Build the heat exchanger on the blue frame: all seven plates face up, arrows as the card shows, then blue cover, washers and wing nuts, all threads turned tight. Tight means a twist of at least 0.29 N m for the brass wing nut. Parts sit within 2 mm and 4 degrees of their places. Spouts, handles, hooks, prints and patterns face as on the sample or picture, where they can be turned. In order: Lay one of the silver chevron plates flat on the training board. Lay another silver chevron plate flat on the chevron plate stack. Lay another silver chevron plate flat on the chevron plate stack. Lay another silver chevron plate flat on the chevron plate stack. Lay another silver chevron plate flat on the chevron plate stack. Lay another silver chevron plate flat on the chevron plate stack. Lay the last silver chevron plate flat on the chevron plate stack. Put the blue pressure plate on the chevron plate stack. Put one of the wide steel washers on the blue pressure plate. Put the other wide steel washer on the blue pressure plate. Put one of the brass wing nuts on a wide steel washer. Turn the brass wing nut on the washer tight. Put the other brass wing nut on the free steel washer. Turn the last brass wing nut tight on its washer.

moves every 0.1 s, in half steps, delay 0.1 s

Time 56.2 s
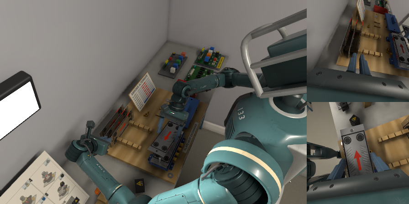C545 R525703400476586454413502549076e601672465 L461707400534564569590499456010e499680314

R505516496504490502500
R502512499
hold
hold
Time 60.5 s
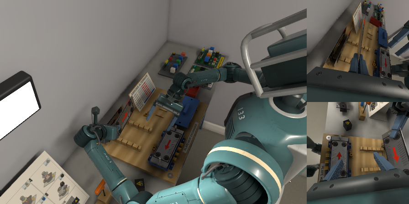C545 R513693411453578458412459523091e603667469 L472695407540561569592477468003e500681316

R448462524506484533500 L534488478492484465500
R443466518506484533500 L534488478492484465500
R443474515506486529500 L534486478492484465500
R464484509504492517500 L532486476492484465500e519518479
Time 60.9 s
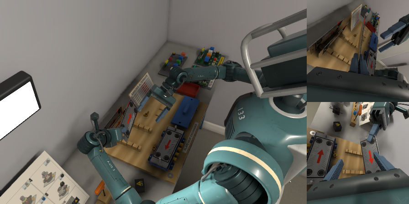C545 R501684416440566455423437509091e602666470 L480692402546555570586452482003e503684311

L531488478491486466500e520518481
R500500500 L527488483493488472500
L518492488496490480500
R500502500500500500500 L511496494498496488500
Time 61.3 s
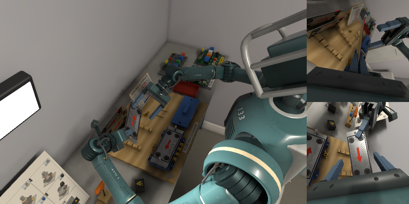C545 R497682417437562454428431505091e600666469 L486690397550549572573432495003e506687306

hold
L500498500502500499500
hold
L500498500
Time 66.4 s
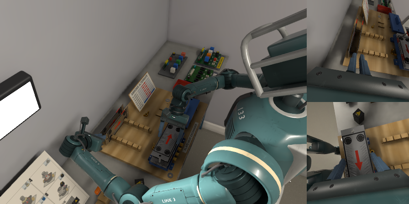C545 R526707400478587456410499543076e600673464 L454707403533566567590500456010e495675320

hold
R500500500499500498500
hold
hold
R498504501 L503508507
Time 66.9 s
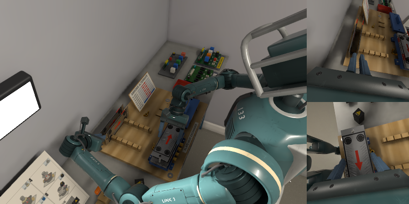C545 R526707400479587456410500543076e600673464 L454707403533566567590500457010e495675321

R498510501498498501500 L508516516
R500516500 L514528530
R500520500 L519536539e514514530
R500524500 L521540542
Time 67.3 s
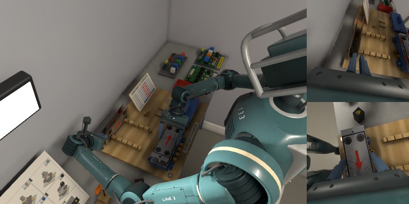C545 R526709400479587455409500542076e601674464 L456710407533566567590500457010e496676323

R500522500 L517536537
R500512500 L509522524
L503510510
hold
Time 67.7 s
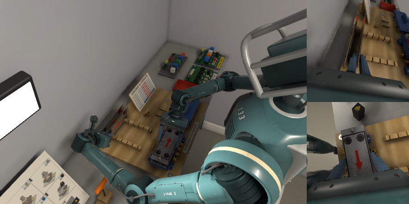C545 R526714400479587455409500542076e602676463 L459717414533566567590500457010e499678329

hold
L500498500500500500490
hold
hold
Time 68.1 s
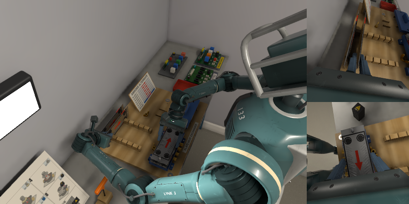C545 R526714400479587455409500542076e602676463 L459718415533566567590500457007e499678329

L500500500
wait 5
R500498500
hold
hold
R500506500
R500514500501500502500
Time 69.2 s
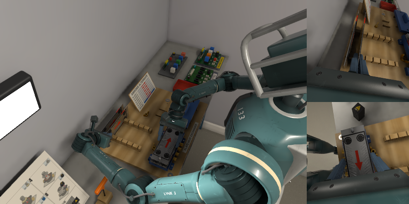C545 R526713400479587455409500542076e602675463 L459718415533566567590500457003e499678329

R501516502
R501512502
hold
R500500500500500500515
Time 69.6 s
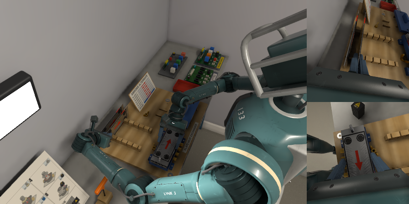C545 R526717400478587456409499542076e602676463 L459717415533566567590500457003e499678329

hold
hold
hold
R500496500
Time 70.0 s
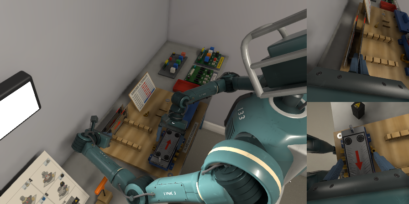C545 R526716400478587455409499542091e602676463 L459718415533566567590500457003e499678329

R500466500
R497440503498502501500 L500498500
R491446508493514498500 L500486500
R483466514486526496500 L500468500
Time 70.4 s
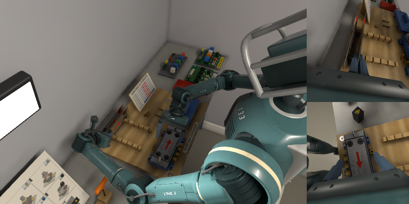C545 R525708400477586455410499544091e601674464 L459717415533566567590500457003e499678329

R478476518483532495500 L500438500
R475476520483534495500 L502416499
R475474520482534497500 L503412497502496496500
R475474520482534497500 L509422495504490492500e496498485
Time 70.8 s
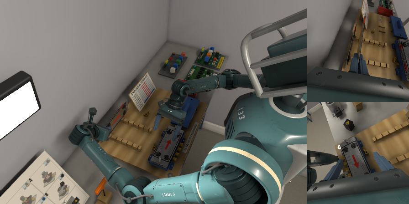C545 R521702404469582451423509564091e603674465 L460703415532567567590500457003e497676327

R475476523482534497500 L516444495504482486500e508516478
R475476523483534495500 L524468491503474482500
R476476522483536495500 L527484489504470479500
R475474520482536497500 L526488487504468479500
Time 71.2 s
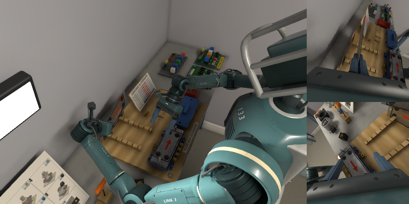C545 R515697409459576450443521579091e605675465 L463693413528563573596490472003e498678322

R474476521482534497500 L527490489502468477500
R473474524483534495500 L527490489502468477500
R475476523483534495500 L528492487505468478500
R475474523482534497500 L527492486505468478500e536530471
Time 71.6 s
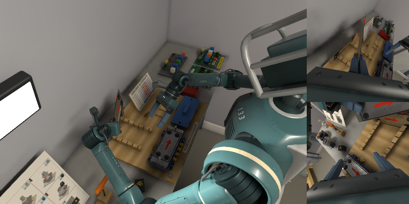C545 R510691414448571452466534588091e606675465 L469691410518558579597475496003e503685314

R476476522482534497500 L527492486502468477500e535528477
R476476522483536495500 L527492489502470477500
R475478520483536495500 L526492487504470479500
R474478519482534497500 L527490486504468479500
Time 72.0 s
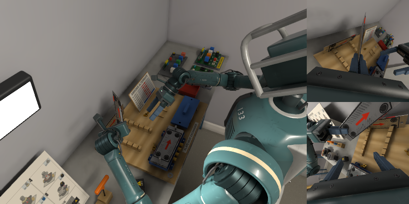C545 R504686419438567458491546588091e605676464 L475690407507555583590460518003e511691308

R473482514482534497500 L527490486504468479500
R471482508483536495500 L527492486505468478500
R469486500483536495500 L527494486505468478500
R468488492482534497500 L527494486502468477500e544524500
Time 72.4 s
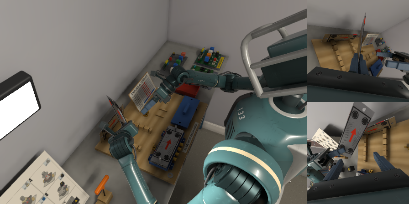C545 R498682422431564467514558580091e603677462 L481688404495553585575446538003e518695303

R466494487482534497500 L526492484502468477500
R463496483483536495500 L526492484504470479500
R464496481483536495500 L521494488503474485500
R465496479483534495500 L516494492503482487500
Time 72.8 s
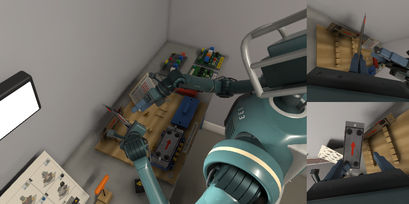C545 R490681419425562477536567565091e596680456 L486687400483554583554435553003e527700303

R468496480483532495500 L510498497502490493500
R472498481485530497500
R483498488492518499500
R495500497497506500500
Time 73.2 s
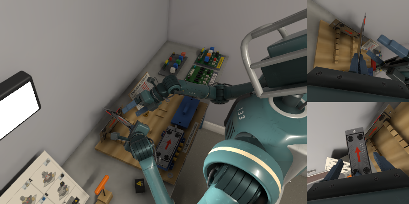C545 R484680414423562487550573547091e588682447 L488687400480554582547432556003e531702304

L500498500
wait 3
R500500500 L500498500
R500502500
hold
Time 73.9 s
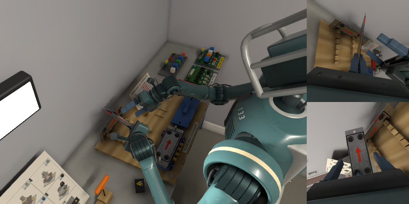C545 R484680414423562487551573546091e587682446 L488687400480554582548432556003e531702304

hold
hold
R481518495497498500500
R462534492496498498500
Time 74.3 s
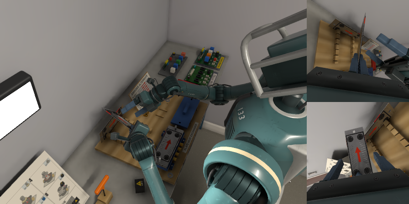C545 R483680414423562487551573546091e587682446 L488686400480554582548432556003e531702304

R460536492497498500500
R467526494498498501500
R482514497
hold
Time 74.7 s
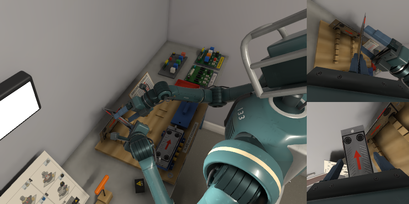C545 R475687413423562484550574546091e584682443 L488687400480554582548432556003e531702304

R500500500
R500500500500500500460
R500500500500500500460
R500500500500500500460
R502500499500500500460
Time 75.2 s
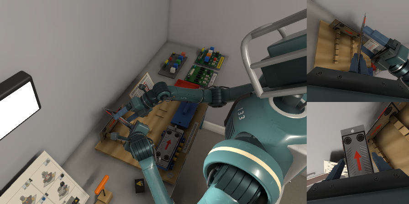C545 R475688413423562484550574546078e584682442 L488687400480554582548432556003e531702304

R502500499500500500490
R500500500500500500490
R500500500500500500490
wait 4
L500500500501500502510
L500500500501500502507
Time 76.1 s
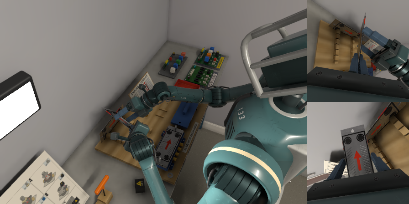C545 R475688413423562484550574546076e584682442 L488687400480554582548432556003e531702304

L500500500
hold
L506488479
L516464443
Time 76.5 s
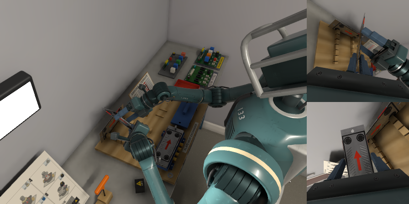C545 R475688413423562485550573546076e584682442 L488686400480553582548432556010e531702304

R511496501503494500500 L516458428496504501500
R527496504510482502500 L505472442493512503500
R539498510514472504500 L489492468488520507500
R546498509517466505500 L477508485483524511500
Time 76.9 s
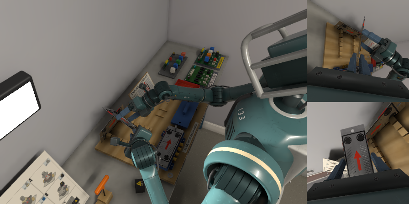C545 R477687413424562482547572551076e586682445 L490679387482555581551435556010e529699295

R549498509517464505500 L471518493480528514500
R548496508518464506500 L469522494479530515500
R548498508518466506500 L466522496480530514500
R547500503517466505500 L466522499483530514500
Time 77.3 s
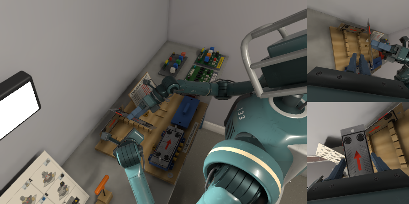C545 R488687415428562471528566570076e594680454 L484683385492565576568448552010e518693292

R544502500517466505500 L463522502487532516500
R542502497518466503500 L461524506493532516500e471484516
R539506491518466503500 L457526514498532517500e478490520
R537508488517466505500 L455526518504534517500e480490524
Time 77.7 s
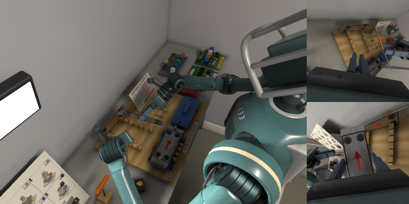C545 R498688415434565462506556583076e600678461 L476688386502572570584461538010e510687294

R536508484518466506500 L454526519507534518500
R535510482518466506500 L454528519507534518500
R535512482517466505500 L455528521507534518500
R533512484517466505500 L455526521507534518500
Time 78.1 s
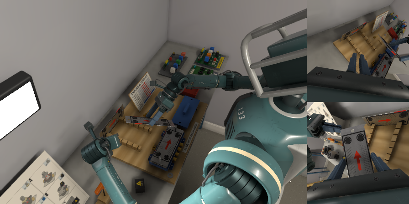C545 R505690412442568455482544588076e604676464 L466694390511570571595471513010e506685300

R535512482518464503500 L456526525507536518500
R535510482518464503500 L460526533507536518500
R533512481517466505500 L462528536507534518500
R532514482518466506500 L463528540507534518500
